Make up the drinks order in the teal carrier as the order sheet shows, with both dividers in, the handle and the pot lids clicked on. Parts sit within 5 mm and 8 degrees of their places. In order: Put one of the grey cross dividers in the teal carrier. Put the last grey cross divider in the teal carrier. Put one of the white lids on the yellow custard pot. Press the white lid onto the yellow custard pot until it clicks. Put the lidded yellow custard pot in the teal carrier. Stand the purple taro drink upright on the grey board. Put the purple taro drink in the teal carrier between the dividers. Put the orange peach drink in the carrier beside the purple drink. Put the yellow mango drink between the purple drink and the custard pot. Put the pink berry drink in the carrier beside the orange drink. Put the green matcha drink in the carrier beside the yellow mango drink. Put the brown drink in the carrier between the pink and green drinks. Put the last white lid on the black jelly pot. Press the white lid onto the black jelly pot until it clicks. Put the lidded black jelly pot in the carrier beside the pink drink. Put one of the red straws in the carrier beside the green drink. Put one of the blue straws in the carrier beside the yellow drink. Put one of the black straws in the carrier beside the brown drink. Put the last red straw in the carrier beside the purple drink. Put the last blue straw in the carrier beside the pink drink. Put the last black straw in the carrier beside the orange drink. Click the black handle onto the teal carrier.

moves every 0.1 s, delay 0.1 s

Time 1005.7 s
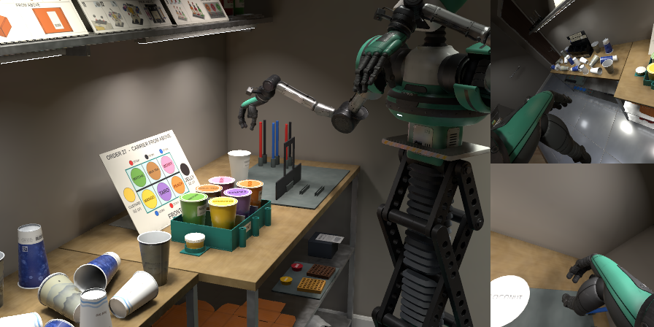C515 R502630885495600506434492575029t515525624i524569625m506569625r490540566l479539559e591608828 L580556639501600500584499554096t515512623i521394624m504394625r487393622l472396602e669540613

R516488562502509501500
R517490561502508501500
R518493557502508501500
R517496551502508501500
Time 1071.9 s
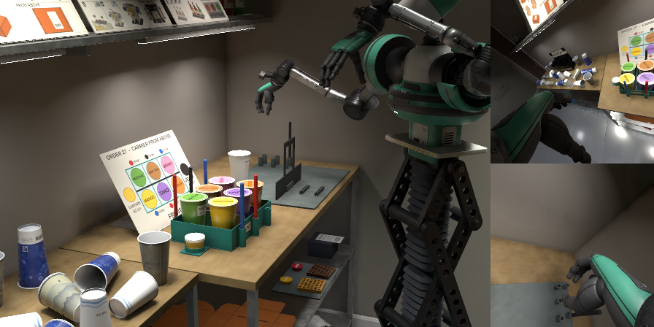C515 R522620905496600505442493581029t515525624i524568625m506569626r490540566l478539559e609604846 L563556661501600500593499536096t515512623i521394624m504394625r487393622l472396602e646540618

R546506543504500502500e527505500
R544507540e523504499
R539509535501500501500e517502499
R530511525
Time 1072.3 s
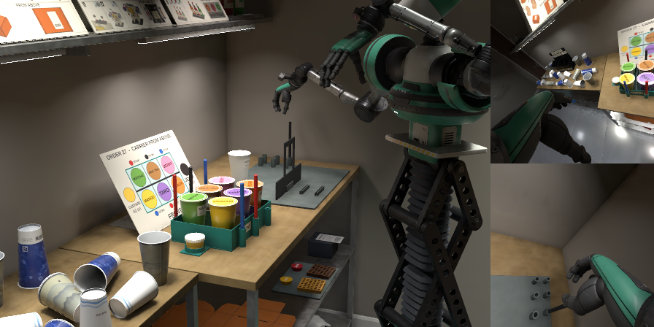C515 R538623920493599508442489581029t515525624i524568625m506569626r490540566l478539559e617606846 L563556661501600500593499536096t515512623i521394624m504394625r487393622l472396602e646540618

R521512517
R510515508
R504516503
R500511500
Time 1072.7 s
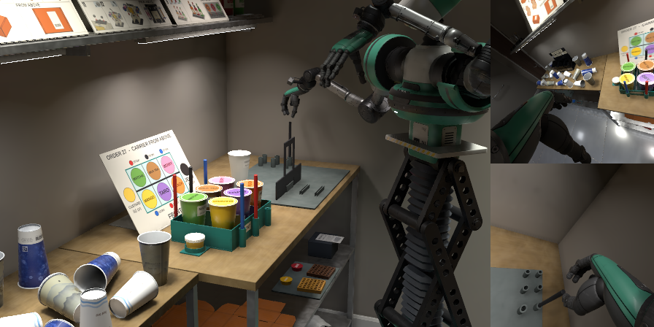C515 R546629926493599509442489581029t515525624i524568625m506569626r490540566l478539559e621607845 L563556661501600500593499536096t515512623i521394624m504394625r487393622l472396602e646540618

R500505500
hold
hold
hold
R501510500501500500500t500504500i500495500m500494500
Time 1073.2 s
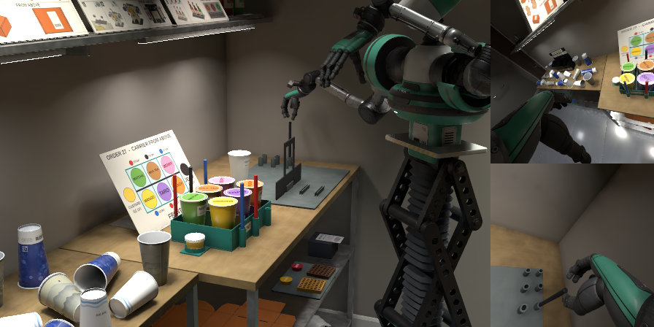C515 R546630926493599509442489581029t515525624i524568625m506569626r490540566l478539559e621608845 L563556661501600500593499536096t515512623i521394624m504394625r487393622l472396602e646540618

R502520500
R501524500t500504500i500495500m500494500
R500520501t500504500i500495500m500496499
R500513500
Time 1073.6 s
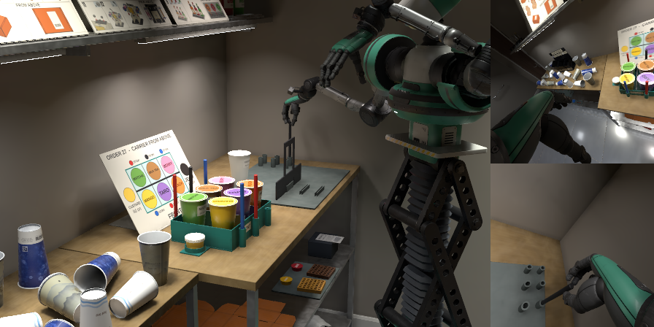C515 R547638926493599510442488581019t515529624i524563625m506562626r490540566l478539559e621609843 L563556661501600500593499536096t515512623i521394624m504394625r487393622l472396602e646540618

Rt500503500i500498500
Ri499498500m500498500l501500500
Ri499500500m500500501
Rt500502500i500499500m500499500
Rt500501500i500501500m501500500
Rt500506499
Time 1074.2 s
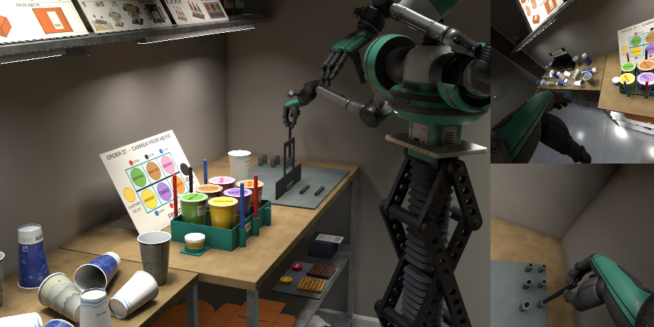C515 R547640926493599510442488581011t515534624i523559625m506560625r490540566l479539559e621610842 L563556661501600500593499536096t515512623i521394624m504394625r487393622l472396602e646540618

Rt501508497i500501500
Rt501508497
Rt501508497
Rt500508497
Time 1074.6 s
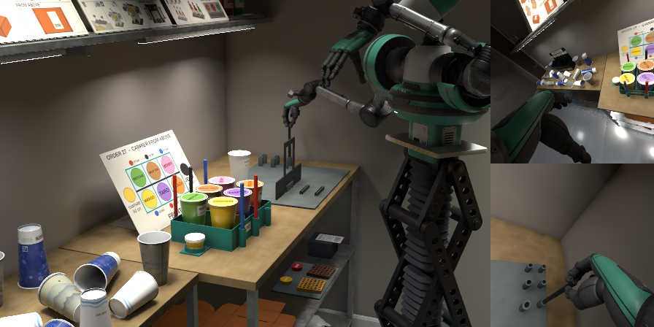C515 R547640926493599510442488581006t516540622i523561625m507561626r490540566l479539559e621610842 L563556661501600500593499536096t515512623i521394624m504394625r487393622l472396602e646540618

Rt500508497
Rt499508497
Rm499498499
Rm499497499
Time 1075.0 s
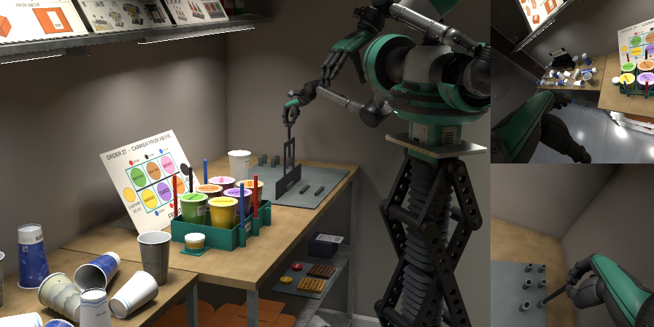C515 R547640926493599510442488581004t516543621i524562626m507563626r490540566l479539559e621610842 L563556661501600500593499536096t515512623i521394624m504394625r487393622l472396602e646540618

hold
hold
R500490500
R500479500
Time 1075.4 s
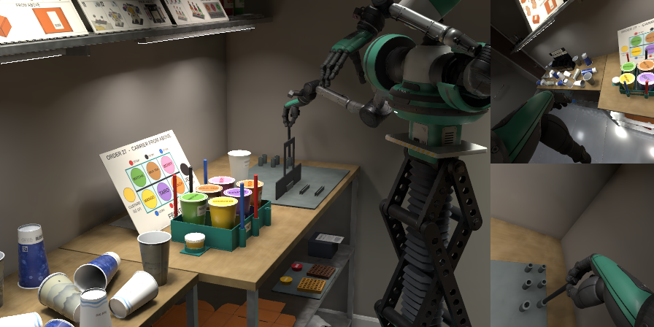C515 R547639926493599510442488581004t516544621i524562626m506563626r490540566l479539559e621610843 L563556661501600500593499536096t515512623i521394624m504394625r487393622l472396602e646540618

R500469500
R500466498
R495466490500497500500
R489469479500492500500
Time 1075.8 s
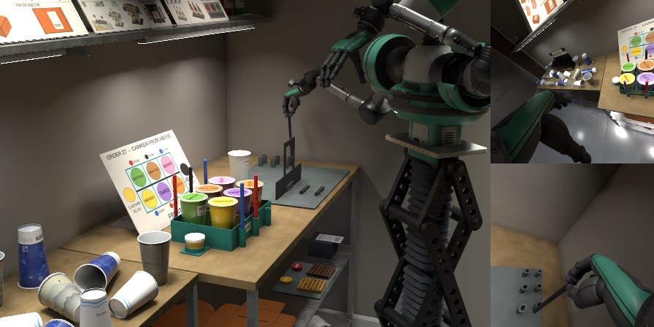C515 R546626925493599510441488580003t516544621i524562626m506563626r490540566l479539559e621607845 L563556661501600500593499536096t515512623i521394624m504394625r487393622l472396602e646540618

R482476464500486500500e505500500
R477483451501481501500e507504497
R475489444501479502500e507507493
R475492442501479502500
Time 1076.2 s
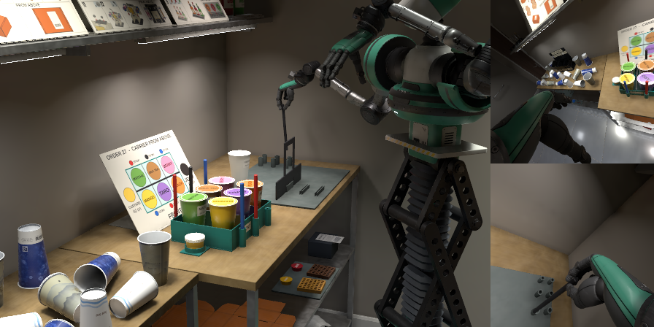C515 R538618910490599510426486566003t516544621i524562626m506563626r490540566l479539559e623608845 L563556661501600500593499536096t515512623i521394624m504394625r487393622l472396602e645540618

R476493441501480503500
R478495440501480503500
R480496439501480503500
R481496438500480504500
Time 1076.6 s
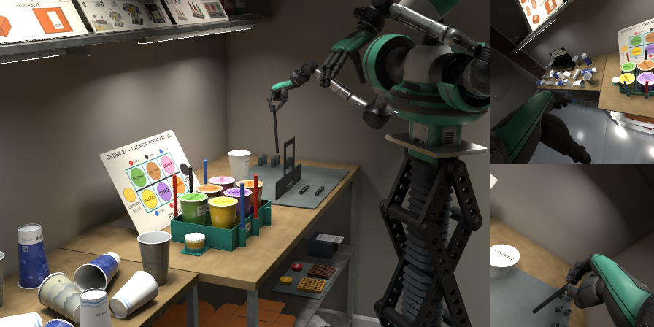C515 R528615885484598509411482542003t516544621i524562626m506563626r490540566l479539559e625611841 L563556661501600500593499536096t515512623i521394624m504394625r487393622l472396602e646540618

R482496438500481504500
R484496438500482503500
R486497437500483503500
R488498437499484503500
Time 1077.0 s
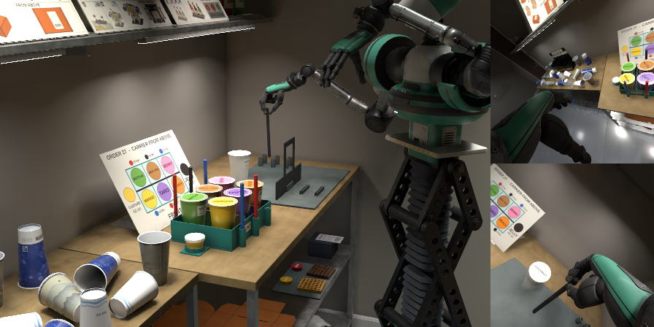C515 R521613859477597505404477517003t516544621i524562626m506563626r490540566l479539559e625614838 L563556661501600500593499536096t515512623i521394624m504394625r487393622l472396602e646540618

R490498437499485502500
R492498437499485502500e496501499
R494498437499486501500
R495498437499487500500
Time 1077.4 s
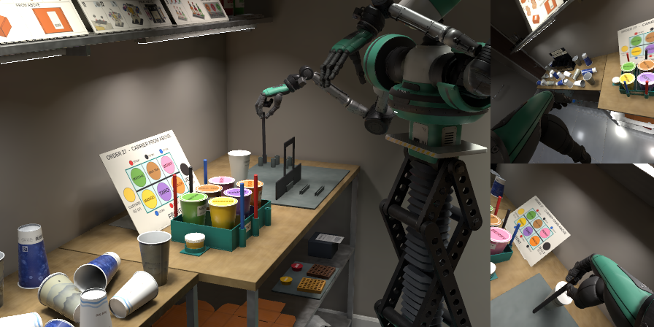C515 R517612833474597499404474497003t516544621i524562626m506563626r490540566l479539559e624616836 L563556661501600500593499536096t515512623i521394624m504394625r487393622l472396602e646540618

R497498436499488500500
R499498436499488499500
R501499436500489498500
R502499437500490498500
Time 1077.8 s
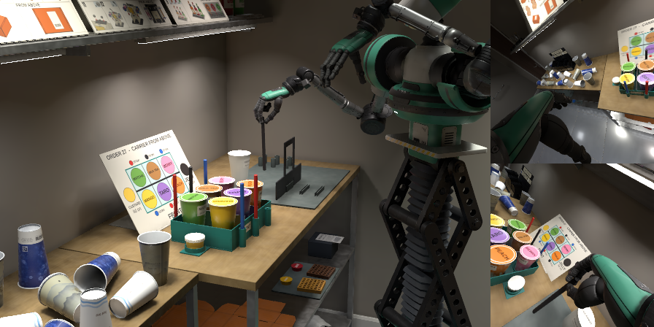C515 R516612802476597494405476478003t516544621i524562626m506563626r490540566l479539559e616615836 L563556661501600500593499536096t515512623i521394624m504394625r487393622l472396602e645540618

R504499437500491498500
R506500437500492498500
R508501438500493498500
R510501438500493498500
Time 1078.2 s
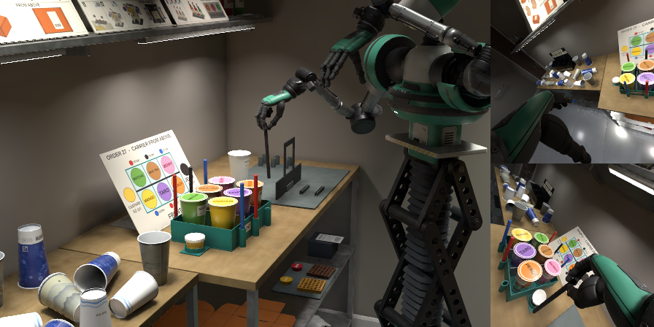C515 R518612776480598493408479467003t516544621i524562626m506563626r490540566l479539559e604615834 L563556661501600500593499536096t515512623i521394624m504394625r487393622l472396602e645540618

R512502438500494499500
R513503439500495499500
R513505444499496499500
R512507451499497500500
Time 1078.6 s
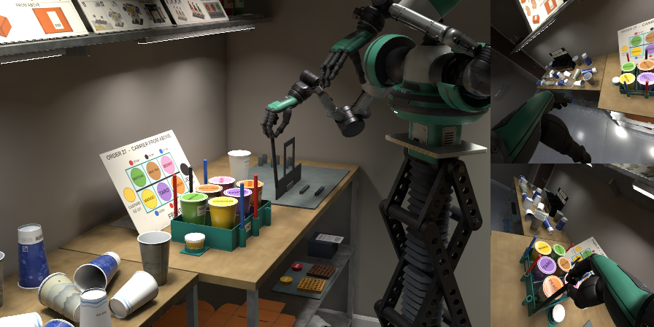C515 R522613753482598492410480461003t516544621i524562626m506563626r490540566l479539559e595616828 L563556661501600500593499536096t515512623i521394624m504394625r487393622l472396602e645540618

R510510463500498500500
R508511475500498500500
R505513487
R502515496
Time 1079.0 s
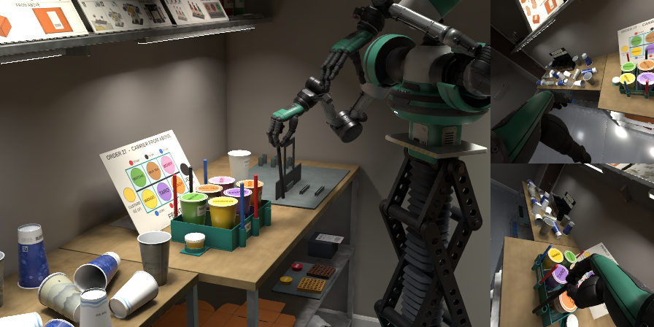C515 R526617739482598492411480458003t516544621i524562626m506563626r490540566l479539559e590619818 L563556661501600500593499536096t515512623i521394624m504394625r487393622l472396602e645540618

R500512500
hold
hold
R500500500
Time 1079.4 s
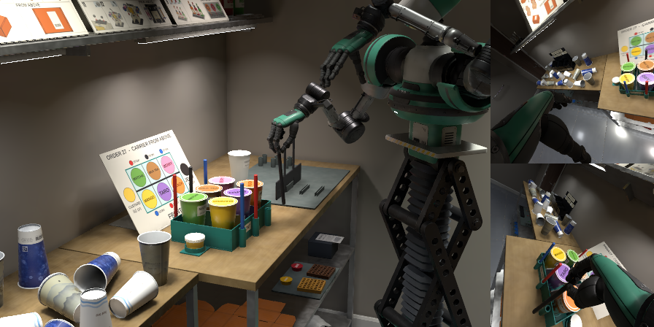C515 R526621739482598491411480458003t516544621i524562626m506563626r490540566l479539559e593620819 L563556661501600500593499536096t515512623i521394624m504394625r487393622l472396602e646540618

hold
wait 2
R492501504
R484503509
R478504512
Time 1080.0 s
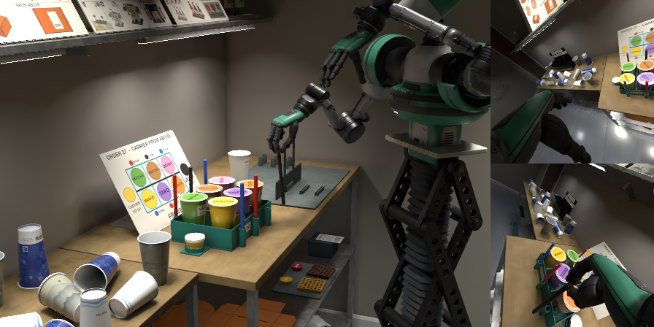C515 R525621739482598491411480458003t516544621i524562626m506563626r490540566l479539559e593620819 L563556661501600500593499536096t515512623i521394624m504394625r487393622l472396602e646540618

R476505513
R478507512
R483508510
R491509506
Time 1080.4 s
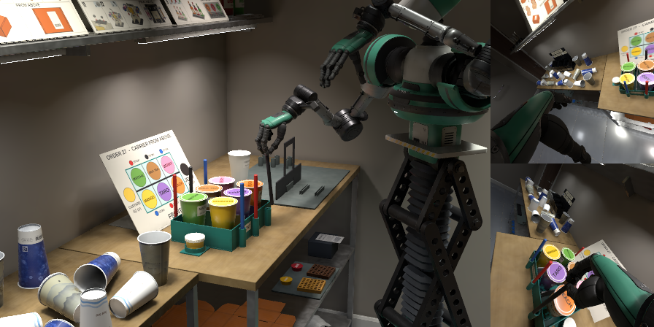C515 R516624744482598491411480458003t516544621i524562626m506563626r490540566l479539559e591618821 L563556661501600500593499536096t515512623i521394624m504394625r487393622l472396602e646540618

R497510503
R501513500499500501500
R503516500499500502500
R507522501499500504500
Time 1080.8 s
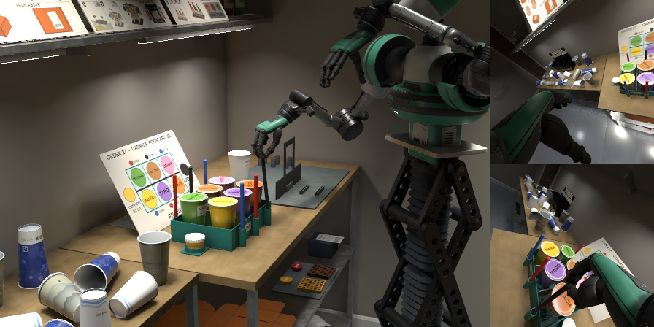C515 R514629746482598491412479458003t516544621i524562626m506563626r490540566l479539559e594618823 L563556661501600500593499536096t515512623i521394624m504394625r487393622l472396602e646540618

R510526501499500506500
R511525501499500506500
R509520501500500505500
R505512500500500503500
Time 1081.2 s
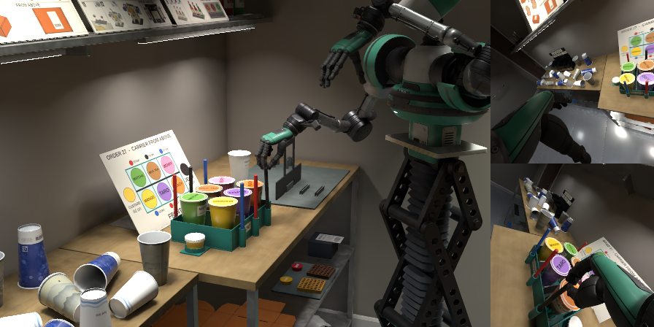C515 R517638746475596490413473458003t516544621i524562626m506564626r490540566l479539559e602620825 L563556661501600500593499536096t515512623i521394624m504394625r487393622l472396602e646540618

hold
hold
R500500500
Rt500504499m500497499
